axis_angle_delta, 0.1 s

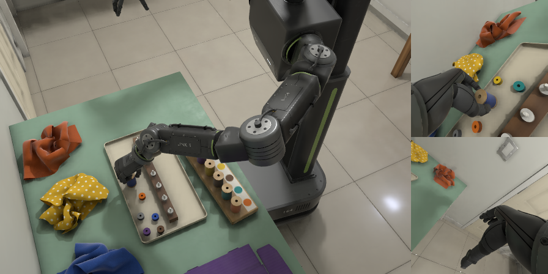R 494 -282 248, 0 0 -100, 100 0 0, 81, tips 13 -10 103, 18 89 104, 3 90 105, -11 90 102, -24 88 86. L 626 236 46, 0 0 -100, -100 8 0, 18, tips 13 -17 105, 12 -58 106, 6 -36 62, -8 -34 55, -18 -32 50. Base. Camera 594 910 1065, -18 -58 -79, -96 29 0

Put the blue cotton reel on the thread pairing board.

right position: 0.0 0.0 0.0; rotation: -0.39 -0.92 -0.01 0.1
left position: 0.0 0.0 0.2; gripper: 0.2; thumb: 0.0 -0.4 0.0; index: 0.1 0.6 -0.1; middle: 0.0 0.0 0.0; ring: 0.0 0.0 0.0; little: 0.0 0.0 0.0
base: 0.0 0.0 0.0
